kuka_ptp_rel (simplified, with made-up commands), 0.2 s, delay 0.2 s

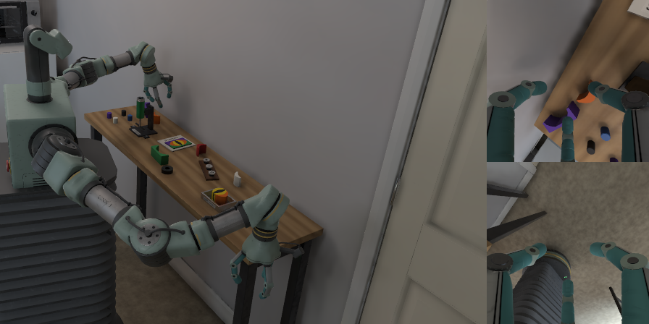R joints 60 62 -32 69 128 -149 -153, 475 -573 94, 0 4 -100, -87 -50 -1, 70, tips 0 -43 147, 38 22 147, -37 22 147. L joints 74 65 -55 56 -138 98 -149, 560 647 106, 35 9 -93, -25 -95 -18, 67, tips 0 41 147, 36 -21 147, -35 -21 147. Torso joints 281. Base. Camera -59 -1489 971, 40 80 -46, 91 -39 11

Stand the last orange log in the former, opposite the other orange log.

R: GRIP(70.4)
L: PTP_REL {A1 -1.72, A2 0.15, A3 0.49, A4 0.55, A5 0.63, A6 -1.43, A7 1.25}
L: GRIP(66.7)
